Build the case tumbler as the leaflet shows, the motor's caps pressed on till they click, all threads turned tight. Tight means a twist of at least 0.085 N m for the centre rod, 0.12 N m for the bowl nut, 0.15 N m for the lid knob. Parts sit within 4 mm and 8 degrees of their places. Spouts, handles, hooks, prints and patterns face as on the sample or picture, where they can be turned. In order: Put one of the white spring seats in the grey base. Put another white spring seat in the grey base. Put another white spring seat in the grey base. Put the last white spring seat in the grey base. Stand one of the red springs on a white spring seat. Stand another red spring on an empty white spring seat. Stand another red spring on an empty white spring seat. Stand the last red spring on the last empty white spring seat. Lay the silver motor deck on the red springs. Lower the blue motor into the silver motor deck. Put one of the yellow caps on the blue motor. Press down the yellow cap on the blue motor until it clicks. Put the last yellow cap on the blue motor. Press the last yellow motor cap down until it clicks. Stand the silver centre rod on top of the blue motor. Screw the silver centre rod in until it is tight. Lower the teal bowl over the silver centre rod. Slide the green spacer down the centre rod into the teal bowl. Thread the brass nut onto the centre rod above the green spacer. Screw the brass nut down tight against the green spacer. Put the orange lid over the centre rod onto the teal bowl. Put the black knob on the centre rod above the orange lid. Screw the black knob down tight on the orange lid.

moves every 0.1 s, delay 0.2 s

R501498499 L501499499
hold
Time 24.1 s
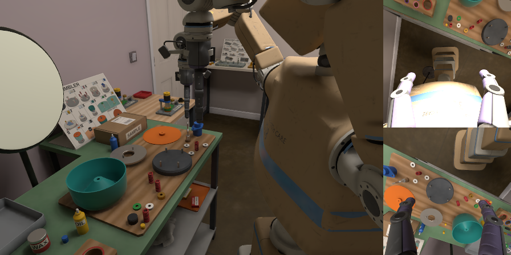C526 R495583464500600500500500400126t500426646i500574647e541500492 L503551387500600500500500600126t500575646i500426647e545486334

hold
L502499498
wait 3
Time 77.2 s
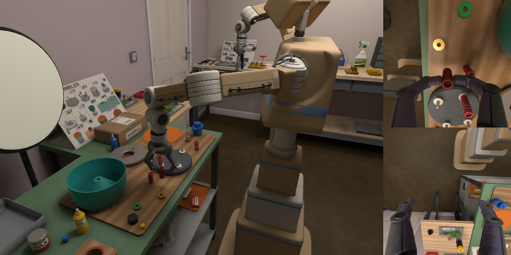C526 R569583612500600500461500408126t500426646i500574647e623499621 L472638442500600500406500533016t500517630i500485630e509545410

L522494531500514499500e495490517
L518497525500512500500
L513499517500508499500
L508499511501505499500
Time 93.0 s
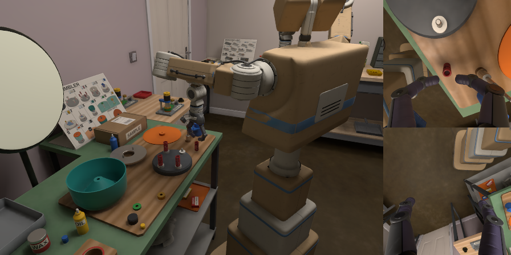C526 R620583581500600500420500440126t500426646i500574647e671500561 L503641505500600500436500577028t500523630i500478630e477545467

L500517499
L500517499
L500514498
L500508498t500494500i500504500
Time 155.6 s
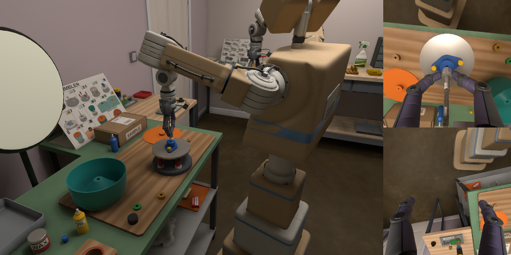C526 R580583572500600500439500421126t500426646i500574647e634500566 L475615475500600500473500404016t500516646i500484646e476526425

hold
L501503499
L502506499
L502507499
L501507498
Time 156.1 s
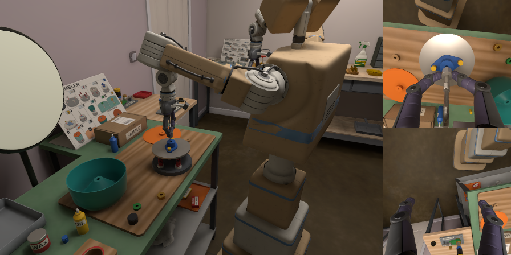C526 R580583572500600500439500421126t500426646i500574647e634500566 L476616475500600500473500404016t500516646i500484646e476527425

L500505498501500500500
L501503499
L501501499
hold
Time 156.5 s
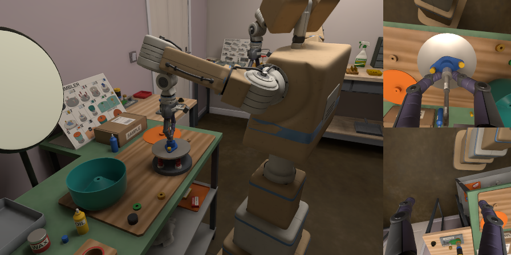C526 R580583572500600500439500421126t500426646i500574647e634500566 L476619475500600500473500404016t500516646i500484646e475528425

hold
hold
L501498499500508500500i500521491
L500498499500518500500t500487495i500519493
L500498499500533500500t500489495i500517493
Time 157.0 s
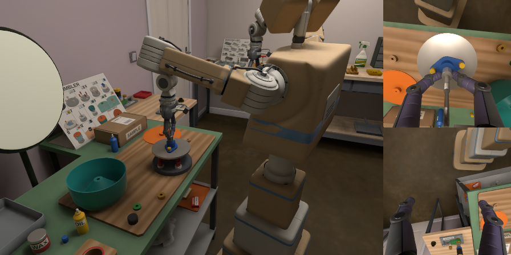C526 R580583572500600500439500421126t500426646i500574647e635500566 L476619475500600500471500404016t500516646i500484646e475529425

L501498499500546500500t500489496i500516494e504492504
L501498499500551500500t500490496i500515494
L501498498500552500500i500514495
L501498498500552500500t500491496
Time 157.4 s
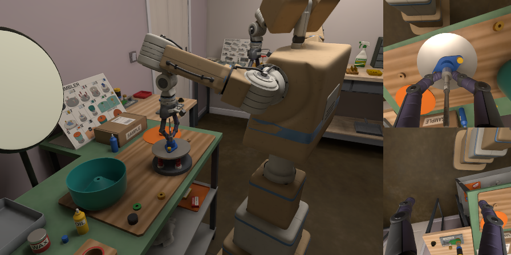C526 R580583572500600500439500421126t500426646i500574647e634500566 L476619475500600500425500434016t500516646i500483646e476526426

L501498498500553501500e505491504
L501498498501554501500t500491497i500513495e503495503
L501498498500554500500
L501499499500554500500e500501501
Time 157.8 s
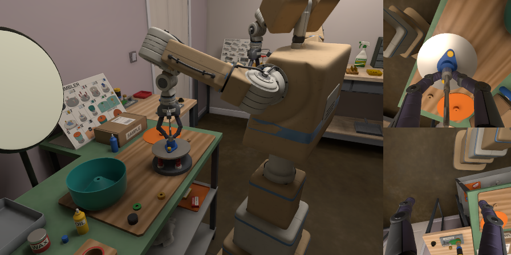C526 R580583572500600500439500421126t500426646i500574647e635499566 L476619475500600500400500506017t500517646i500484646e478523426

L500499499500553500500
L500498499500553500500e500502501
L501498498500554500500
L501499498501554500500e500500501
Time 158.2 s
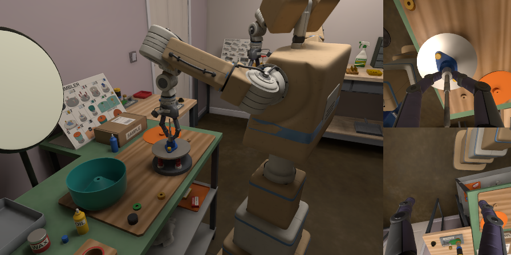C526 R580583572500600500439500421126t500426646i500574647e635500566 L476619475500600500435500576017t500517646i500484646e478523427

L501499498501553500500e499502501
L501499499500554500500
L501499499500552501500e500503502
L501498499501553500500
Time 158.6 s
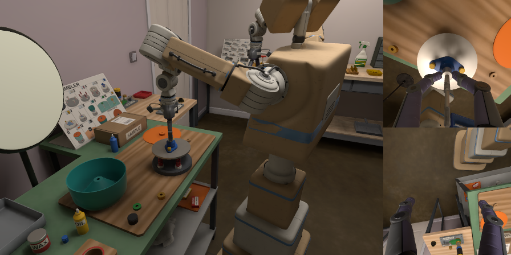C526 R580583572500600500439500421126t500426646i500574647e634499566 L476620475500600500510500600017t500517646i500484646e478522427

L501499498500554500500e499503500
L500499498500554500500
L500499498500554500500
L501499498500552500500
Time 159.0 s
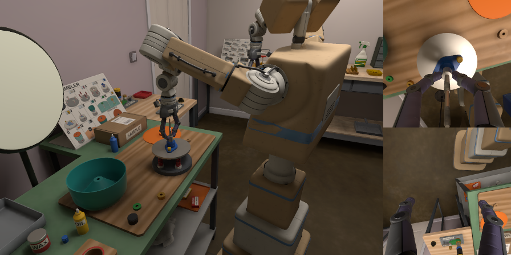C526 R580583572500600500438500421126t500426646i500574647e635500566 L476620475500600500578500562017t500517646i500483646e478522427

L501499499500550500500
L501499499500532500500
L501498499501512500500
hold
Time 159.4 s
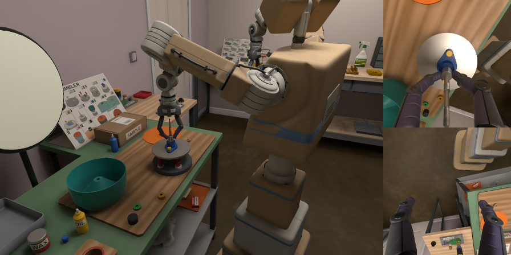C526 R580583572500600500439500421126t500426646i500574647e634500566 L476620475500600500600500494017t500516646i500483646e480520428

hold
Lt500494497i500510497
L501499499500500500500t500498499i500503499
Lt500501500i500499500
L500499499500497500500t500503500i500497500
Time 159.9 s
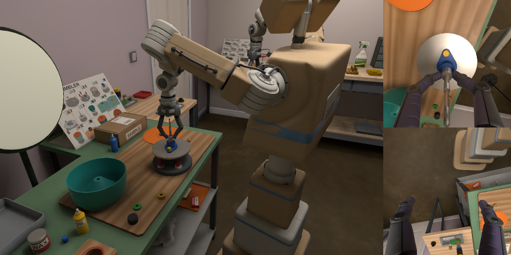C526 R580583572500600500439500421126t500426646i500574647e635500566 L476620475500600500599500489017t500517646i500483647e480520427

L500499499500478500500t500503500i500497500
L500499498500457500500
L500499498500449500500t500502500i500499500
L501499498500447500500
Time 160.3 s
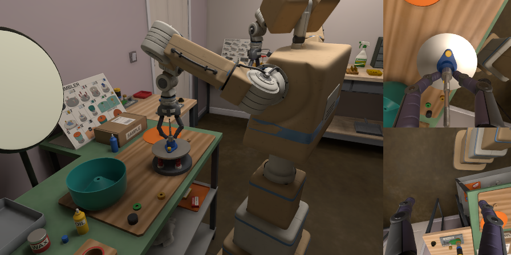C526 R580583572500600500439500421126t500426646i500574647e634500566 L476620475500600500598500522024t500520646i500480647e479521427

L501499499500446500500
L500499499500446500500
L500499499500446500500
L501499499500447500500e498506501
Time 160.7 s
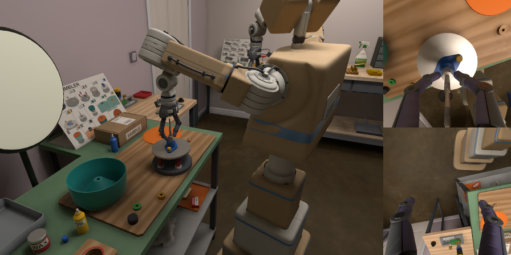C526 R580583572500600500439500421126t500426646i500574647e634500566 L476620475500600500552500586025t500521646i500479647e476526426

L501499498500446500500
L501499498500446500500
L501499499500447500500
L500499499500446500500e500503502
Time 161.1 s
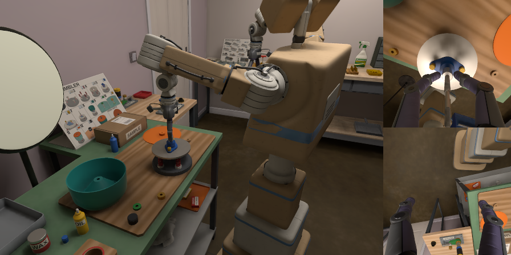C526 R580583572500600500439500421126t500426646i500574647e634499566 L476620475500600500475500597025t500521646i500479647e475529425

L500498499500447500500
L501498499500446500500e500501501
L501499498500447500500e501498502
L501499498500447500500
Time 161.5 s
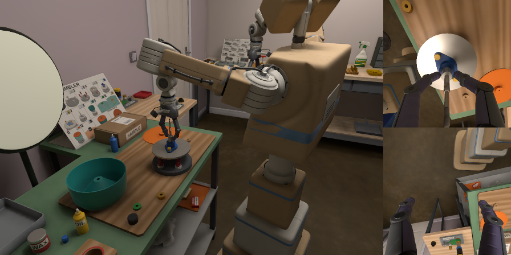C526 R580583572500600500439500421126t500426646i500574647e634500566 L476620475500600500413500549025t500521646i500479647e475530425

L501499499500447500500e501501503
L500499499500445499500e501499502
L500499499500446500500
L500499499500446500500e501499502
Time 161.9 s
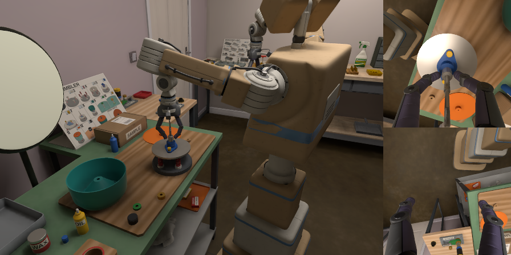C526 R580583572500600500439500421126t500426646i500574647e634500566 L476620475500600500404500472025t500521646i500479647e475530425

L501499498500447500500
L501498498500447500500e501498501
L500499499500446500500
L500499499500446500500e500501501
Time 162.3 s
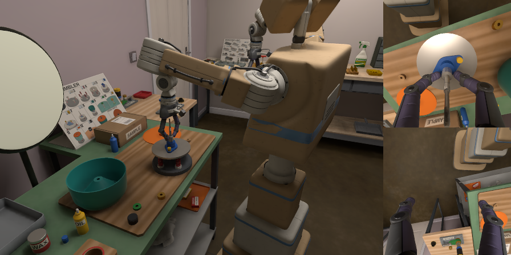C526 R580583572500600500439500421126t500426646i500574647e634500566 L476620475500600500454500411025t500521646i500479647e475529425

L500499498501446500500e500500500
L501498499501450500500t500495500i500505500
L501498499500469500500
L501499498t500495500i500505500
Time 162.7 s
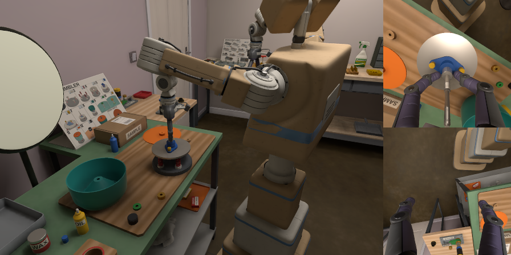C526 R580583572500600500439500421126t500426646i500574647e634500566 L475620475500600500531500405024t500520646i500480647e475530425

Lt500501500i500506500
Lt500497499i500505498
Lt500493497i500510496
L501499498500504500500t500489496i500513494
L501499498500523500500e502495502
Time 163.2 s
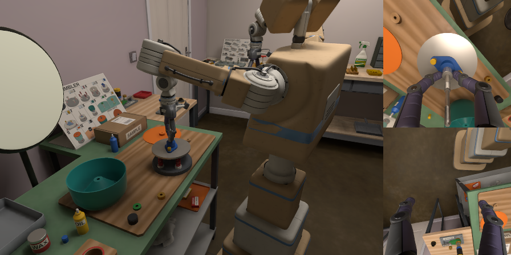C526 R580583572500600500439500421126t500426646i500574647e634500566 L475620475500600500540500408018t500518646i500484647e475531425

L501499499500544500500i500513495
L501499499500554500500
L501499499500554500500e504491503
L501499499500555500500
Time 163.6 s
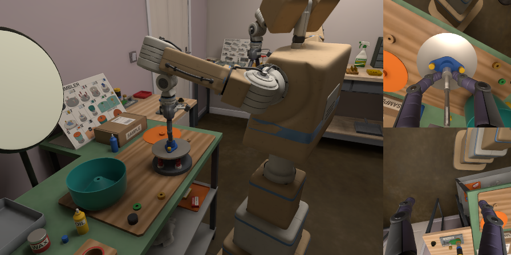C526 R580583572500600500439500421126t500426646i500574647e634499566 L476620475500600500487500401017t500517646i500484646e475528425

L501499498500554500500
L501499498500554500500
L501499498500554500500e505491504
L501499498500555500500e503496503
